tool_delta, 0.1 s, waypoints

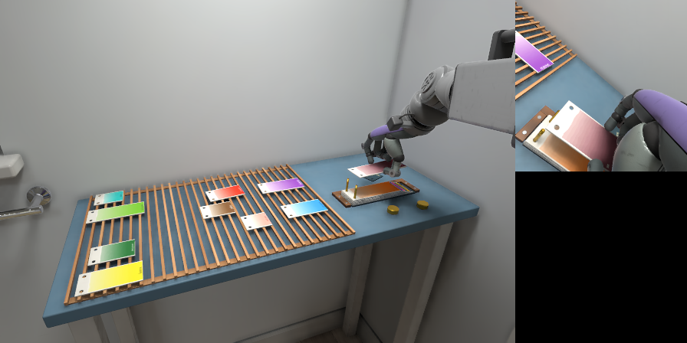R 270 325 641, 0 100 0, -33 0 94, 19, tips 17 21 105, 16 76 106, 6 35 82, -9 31 74, -18 32 67. Base. Camera 396, 0 45 89, 100 1 0

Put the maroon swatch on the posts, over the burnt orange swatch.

R497501503500500500498t500501500i500498500m500500501r500500499l501500500 B500500500
